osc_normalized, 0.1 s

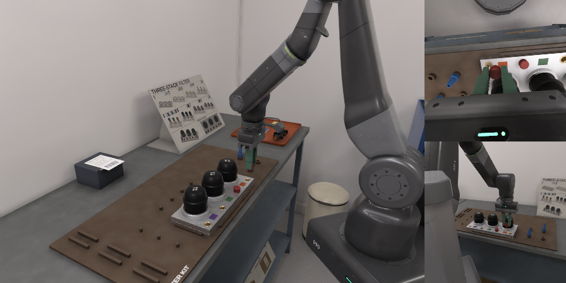R 234 -356 105, -1 0 -100, 73 68 -1, 20. Base. Camera 615 435 543, -28 -88 -38, -95 30 0

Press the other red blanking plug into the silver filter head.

[0.123, 0.108, -0.008, 0.000, 0.000, 0.000, 0.81, 0.000, 0.000, 0.000]
